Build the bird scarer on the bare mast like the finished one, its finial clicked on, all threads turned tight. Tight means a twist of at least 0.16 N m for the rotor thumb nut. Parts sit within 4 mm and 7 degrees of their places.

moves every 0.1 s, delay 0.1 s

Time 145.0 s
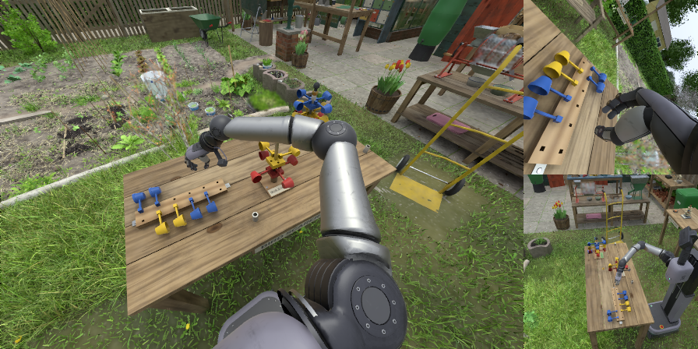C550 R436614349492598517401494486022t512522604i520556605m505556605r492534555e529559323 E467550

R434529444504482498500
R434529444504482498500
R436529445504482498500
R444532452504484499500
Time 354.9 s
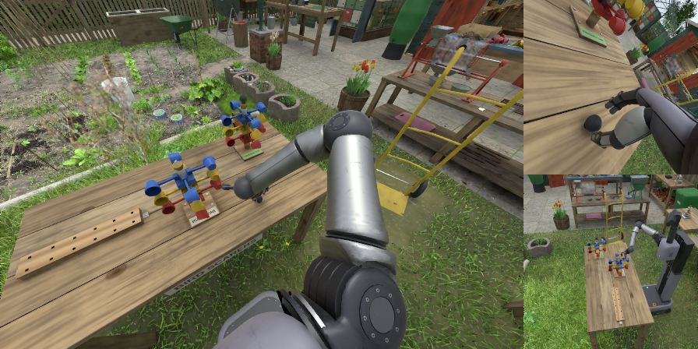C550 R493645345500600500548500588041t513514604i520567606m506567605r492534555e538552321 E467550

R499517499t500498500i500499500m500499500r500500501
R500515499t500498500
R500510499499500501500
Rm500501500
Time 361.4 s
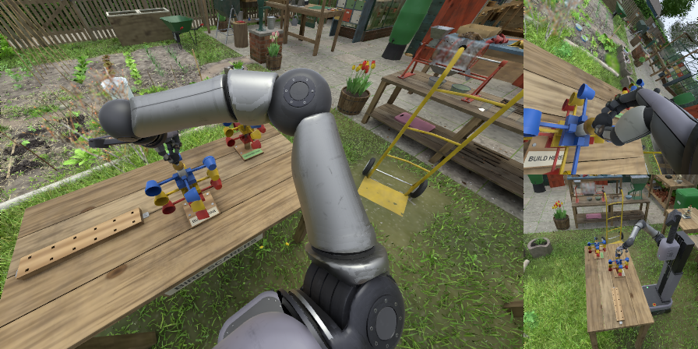C550 R432584339497600500498499600020t513522604i520553606m505556605r492536547e509529308 E467550

R500512499
R500518499
R500522499i498489496m500489495e497509506
R499523499t502522492i498488496m500489496
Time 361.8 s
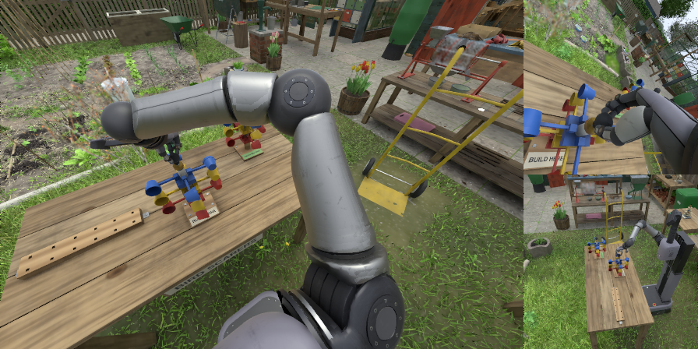C550 R432585340496600502498498600020t513522604i520553605m505556604r492536547e509529309 E467550

Rt503526490i497486495m500487496
Rt503531487i497484494m500484495
R499520500t503532486i497483493m500484494
hold
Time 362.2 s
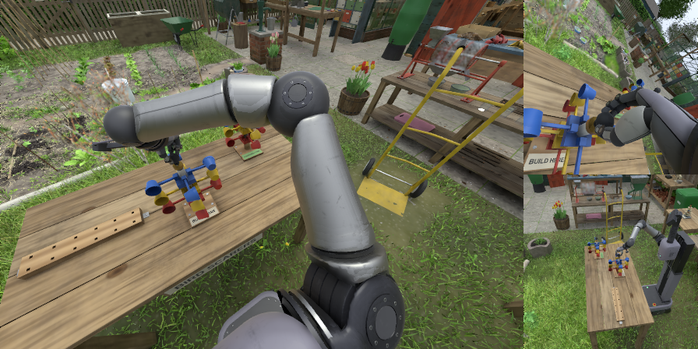C550 R431585340495600502498498600019t513523603i522554605m506557604r492536547e508530310 E467550

hold
R499513501
R499507501
R499500501
R499495500
R499494500
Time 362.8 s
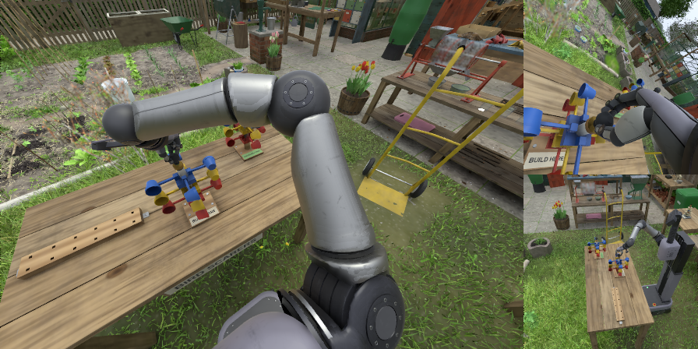C550 R432585340496600501498499600020t513523604i522553605m506557604r492536547e509529309 E467550

hold
Rt503530487i496485494
Rt503528489i496486495m498485494
Rt502526490i497488496m499487494
Rt502524491m499488495
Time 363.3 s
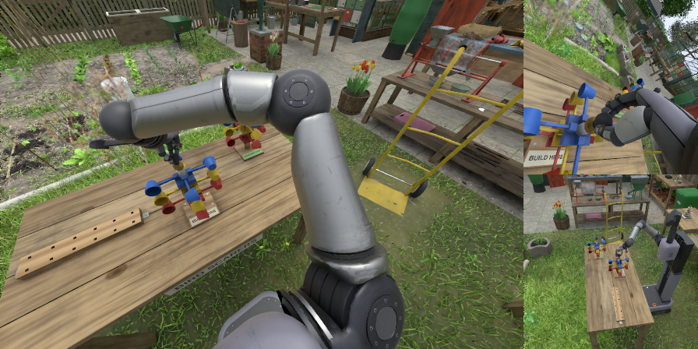C550 R432584339497600500498500600020t512522604i520553605m505556605r492536547e509529308 E467550

Rt502518495i499491498m500491497
Rt501507499i499497499m500497499
Rt500499500i500501500m500501500
Rt500499500i500503500m500502500
Rt500498499i500504500m500504500
Rt500497500i500505500m500505500
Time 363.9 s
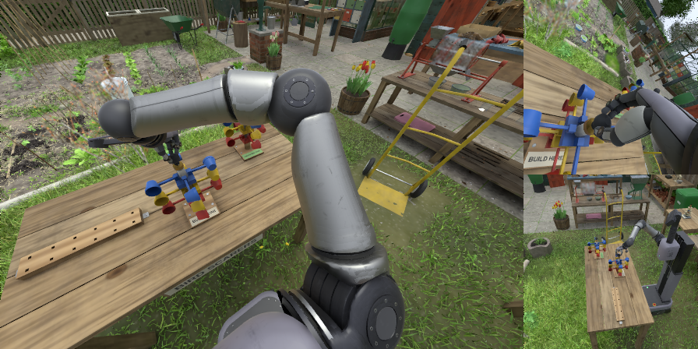C550 R432583339497600501498499600024t512520604i520555605m505557605r492536547e509529308 E467550

Rt500490500i500512500m500511500r500499504
Rt500492500m500508500r500498505
Rr500498507
Rt500498500
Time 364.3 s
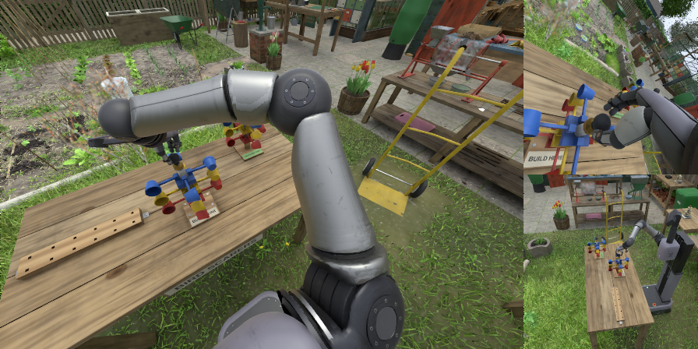C550 R432583339497600501498499600042t512512604i520566605m505567605r492534551e509529308 E467550

Rr500500503
Rr500500502
R500498499t500497500i499504500m500504500
R500492499t500488500i499512500m500512500
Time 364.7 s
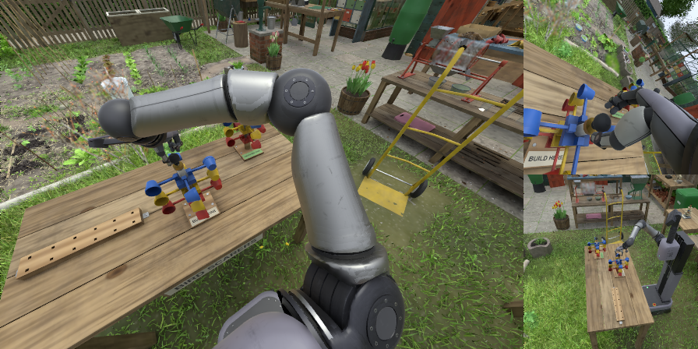C550 R432583339497600500498499600045t512510604i520568605m505568605r492534555e509529308 E467550

R500484499t500488500i500513500m500513500
R500473499i500509500
R500465497e502493494
R505466489
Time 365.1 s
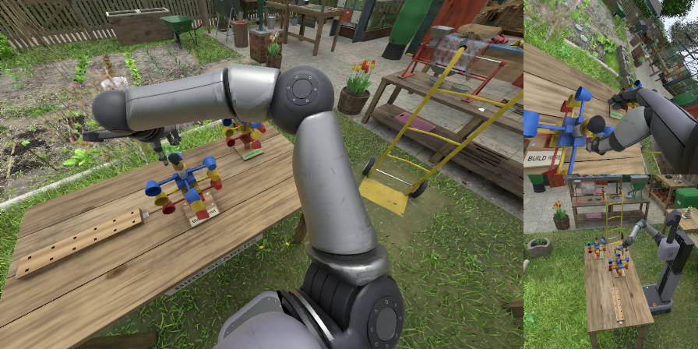C550 R432577339497600501498499600069t512499604i520581606m505581605r492534555e510527306 E467550

R511472478
R522480463
R530484448e530481490
R535487440e533481488
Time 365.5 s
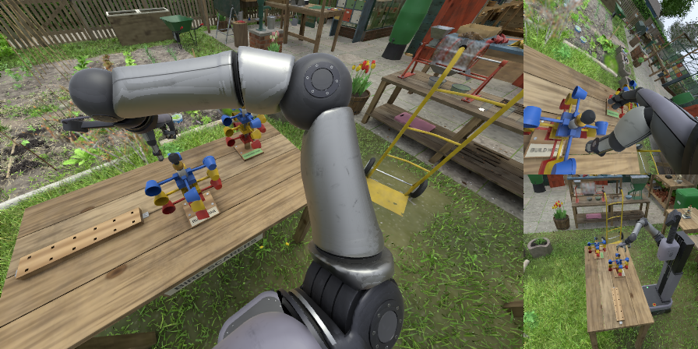C550 R437569330496600501498499600070t512498604i520581606m505581605r492534555e516522303 E467550

R536488439e532483487
R530491449e525487488
R522493462
R512496477
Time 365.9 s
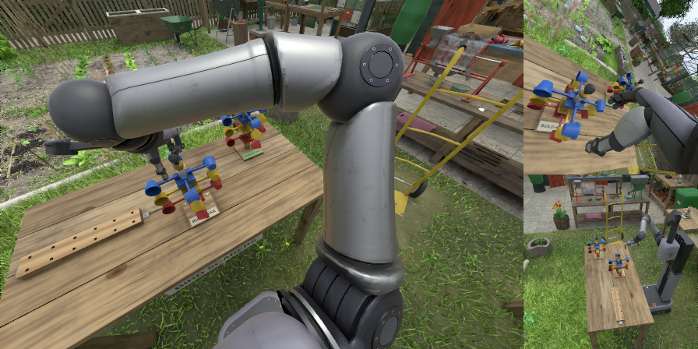C550 R447566314496600501498499600070t512498604i520581606m505581605r492534555e524518300 E467550

hold
hold
R500500498
hold
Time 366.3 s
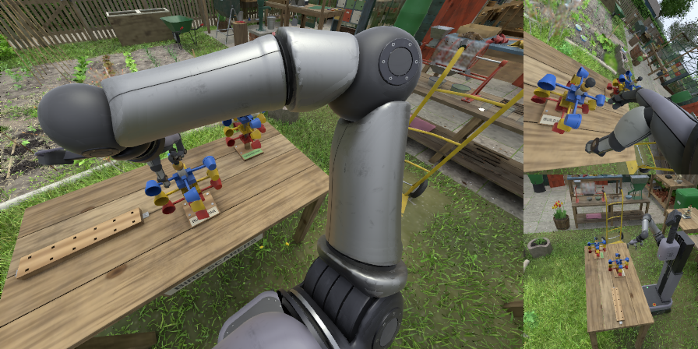C550 R448566311497600501498499600070t512498604i520581606m505581605r492534555e525517299 E467550

hold
hold
hold
hold
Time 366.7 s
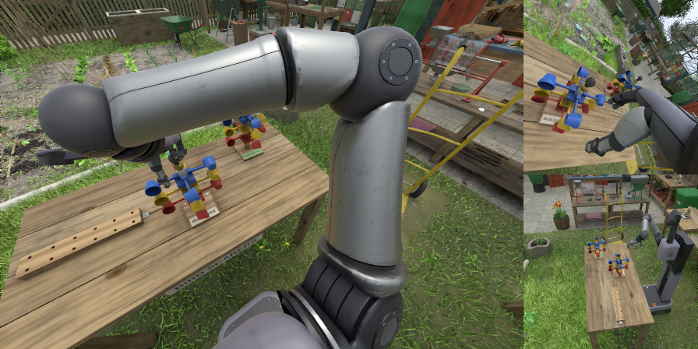C550 R448566311497600501498499600070t512498604i520581606m505581605r492534555e525517299 E467550

hold
hold
hold
hold
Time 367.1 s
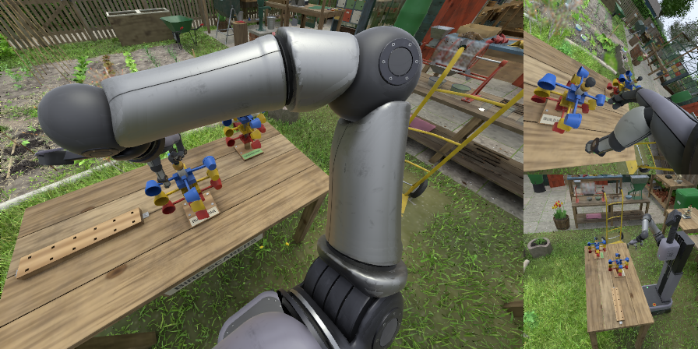C550 R448566311497600501498499600070t512498604i520581606m505581605r492534555e525517299 E467550

done
